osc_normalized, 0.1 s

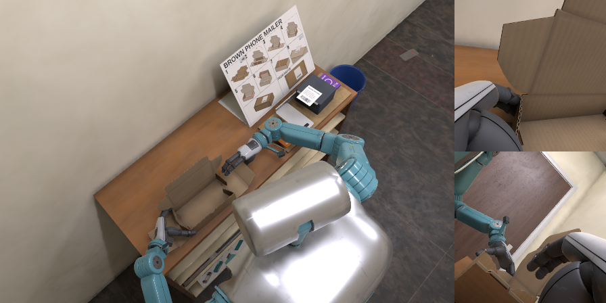R 415 -142 56, 5 79 -62, 4 62 79, 81, tips 15 -3 124, 21 93 125, 4 93 125. L 413 107 35, -15 -81 -57, -99 8 14, 96, tips 15 16 121, 21 -111 120, 5 -111 124. Base. Camera -9 198 1223, 38 -29 -88, -69 -72 -6

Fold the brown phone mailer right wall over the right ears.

[0.003, 0.012, 0.024, 0.028, -0.004, -0.001, -0.77, 0.000, 0.000, 0.000, 0.000, 0.000, 0.000, 0.000, 0.000, 0.000, 0.000, 0.000, 0.000, 0.000, 0.000, 0.000, -1.00, 0.000, 0.000, 0.000, 0.000, 0.000, 0.000, 0.000, 0.000, 0.000, 0.000, 0.000, 0.000]
